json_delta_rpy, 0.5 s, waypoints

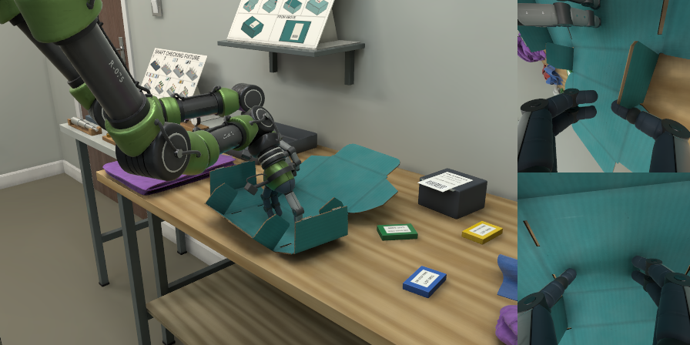R 582 -41 21, 17 2 -98, -1 100 2, 79, tips 0 -49 146, 12 48 146, -12 47 147. L 684 67 76, 22 -72 -66, 23 70 -68, 17, tips 0 18 130, 12 -16 130, -12 -16 130. Base. Camera -68 -1004 575, 48 80 -35, 85 -53 -4

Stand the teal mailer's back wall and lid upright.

{"right": {"position": {"x": -0.8, "y": -1.1, "z": -14.5}, "rotation": {"roll": 0.5, "pitch": -0.1, "yaw": 0.3}, "grip": 0.60, "thumb": {"thumb_x": 0.0, "thumb_y": 2.8, "thumb_z": -0.2}, "index": {"index_x": 0.0, "index_y": -3.4, "index_z": 0.3}, "middle": {"middle_x": 0.0, "middle_y": -3.0, "middle_z": 0.0}}, "left": {"position": {"x": -56.4, "y": -3.9, "z": 9.1}, "rotation": {"roll": -0.3, "pitch": 3.1, "yaw": 0.4}, "grip": 0.12, "thumb": {"thumb_x": 0.0, "thumb_y": -1.7, "thumb_z": -0.3}, "index": {"index_x": 0.0, "index_y": 0.5, "index_z": -0.1}, "middle": {"middle_x": 0.0, "middle_y": 0.5, "middle_z": -0.1}}, "base": {"forward": -0.3, "left": 0.0, "turn_left": 0.0}}
